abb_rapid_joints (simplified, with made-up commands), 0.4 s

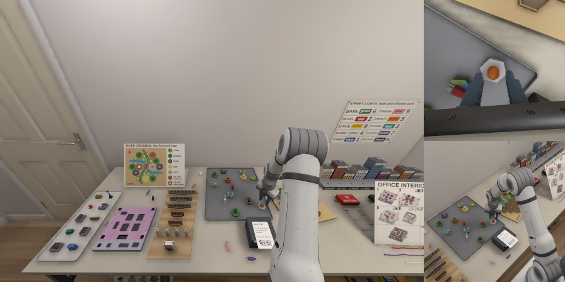R joints 17 39 108 0 34 37, 554 -151 61, 0 0 -100, -81 -59 0, 33. Torso joints 493. Base. Camera 14 151 770, 87 0 -50, 0 -100 0
MoveAbsJ [16.9,38.7,107.7,-0.2,33.5,37.0], v10, fine, tool0;
g_MoveTo 33.4;
Set_torso [492.8];
Set_base [0.0,0.0,0.0];

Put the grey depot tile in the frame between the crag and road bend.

MoveAbsJ [16.5,39.0,108.1,0.1,32.9,37.2], v20, fine, tool0;
